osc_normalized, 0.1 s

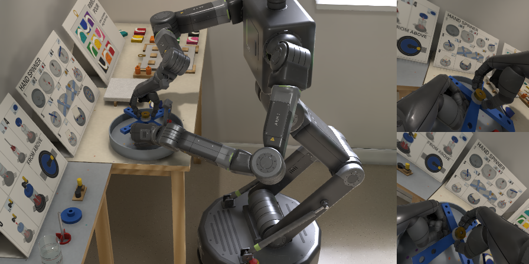R 455 52 110, 0 0 -100, 95 -32 0, 33, tips 15 23 124, 24 71 125, 6 71 125, -10 40 63, -22 39 56. L 465 84 73, -15 -85 -50, -98 18 0, 0, tips 21 -44 80, 19 -38 120, 6 -44 74, -10 -41 66, -22 -39 60. Base. Camera 571 1677 1162, -15 -81 -57, -98 18 0

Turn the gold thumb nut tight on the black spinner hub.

[0.000, 0.000, 0.000, 0.000, 0.001, 0.028, 0.31, 0.000, 0.000, 0.000, 0.000, 0.000, 0.000, 0.000, 0.000, 0.000, 0.000, -0.001, 0.010, 0.005, -0.002, 0.008, 0.000, 0.000, 0.000, 0.000, 0.000, 0.000, 1.00, 0.000, 0.000, 0.000, 0.000, 0.000, 0.000, 0.000, 0.000, 0.000, 0.000, 0.000, 0.000, 0.000, 0.000, 0.000, 0.000, 0.000, 0.000]
